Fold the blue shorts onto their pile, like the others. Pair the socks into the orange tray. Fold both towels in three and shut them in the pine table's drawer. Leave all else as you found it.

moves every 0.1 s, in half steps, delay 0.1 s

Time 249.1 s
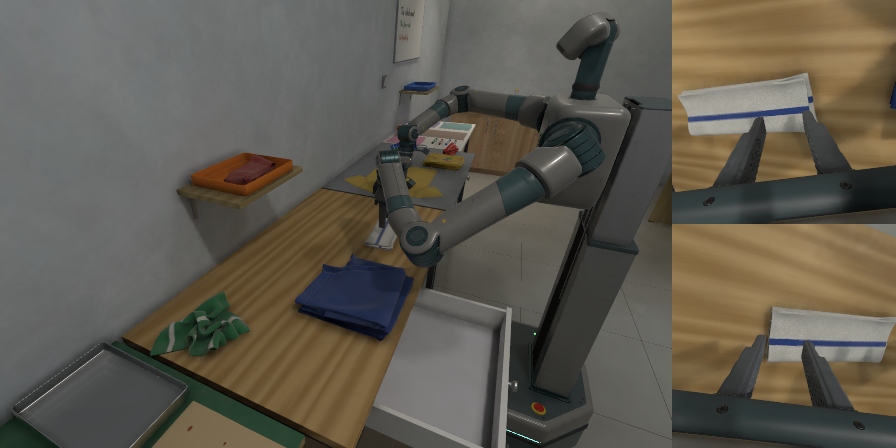C529 R568657595491597477463475410048e642563653 L544656537504597525463524411049e556623442

hold
hold
hold
hold
hold
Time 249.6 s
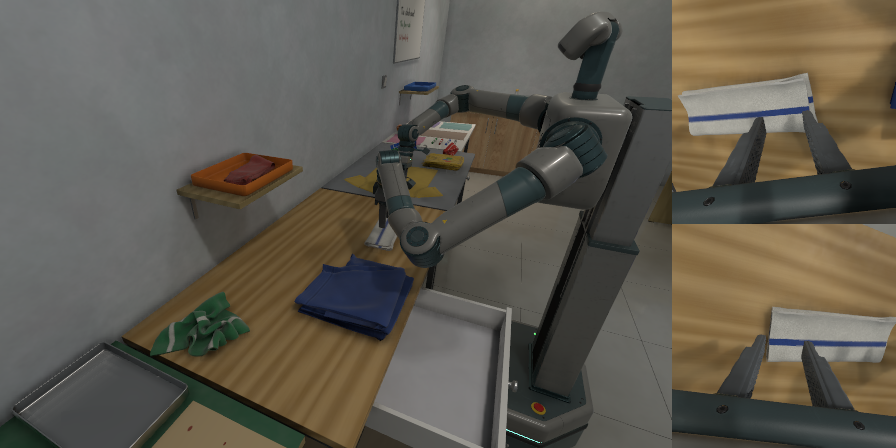C529 R568657594491597477463476410048e642563653 L544656536504597525462525411049e556623442

hold
R496506496 L498506494499500499500
R488516492 L492518488497500497500
R477532489 L485534484498500494500
R472544487500498500500 L483546481496498493500
R475554487 L483554481
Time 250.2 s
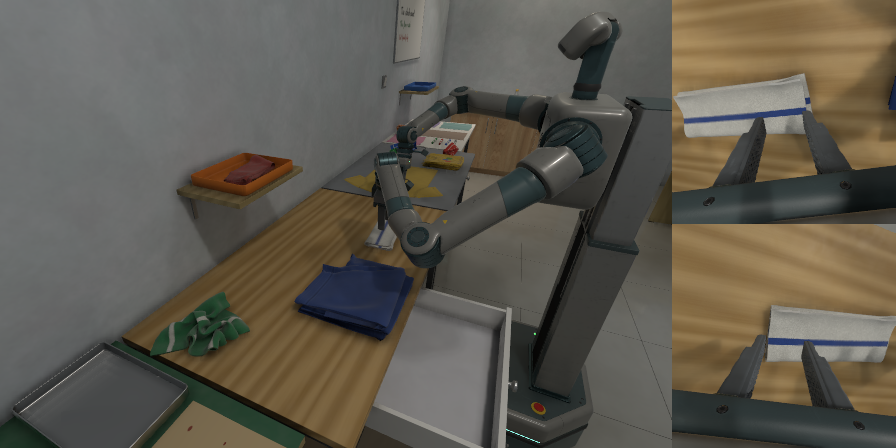C529 R565660593491597477463476410048e639566651 L542660535506597524463524410049e557624441

R481560488 L488560484499498496500
R489562494 L494564490499500499500
R495562497 L499562496
R499554499 L500554500
R501542499 L503542500500500500500
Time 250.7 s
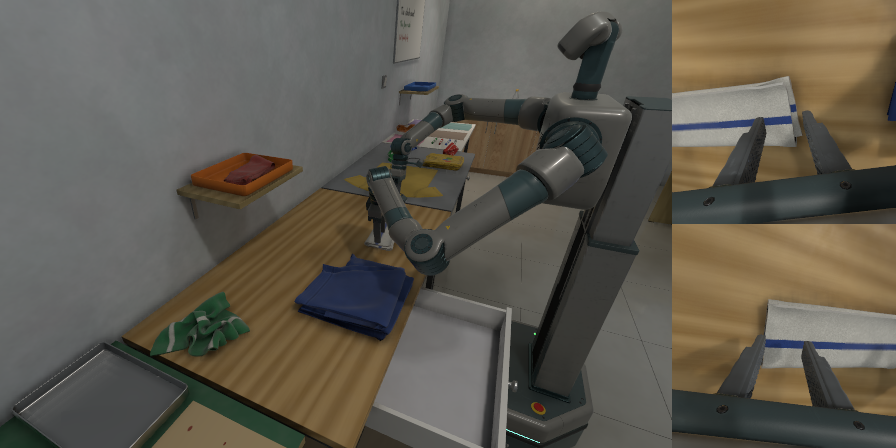C529 R562674592491597477464476410048e635575648 L540674532509597522464524410049e560628439

R504526499 L501526499
hold
hold
hold
hold
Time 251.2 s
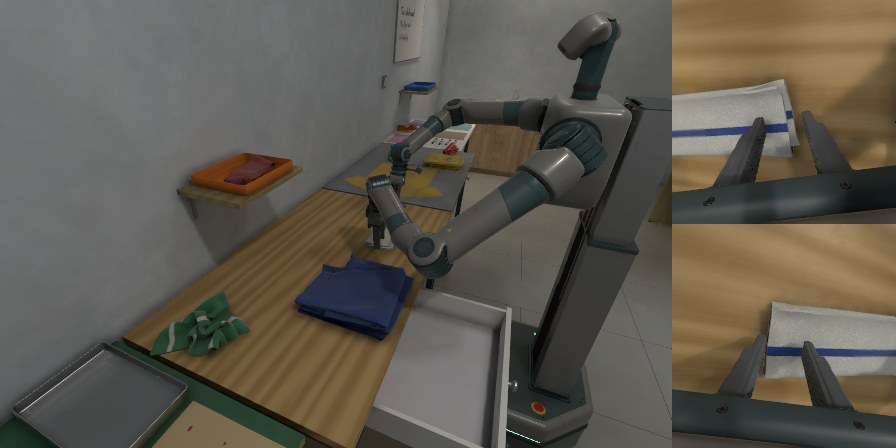C529 R562677592491597477464476410048e635577647 L540677532509597522464524410049e562630438

R500504500 L501502501
R500508500 L503506503
R500512500 L504510504
R500510500 L504510504
R501506499e492500494 L503508503
R501502499e492498494
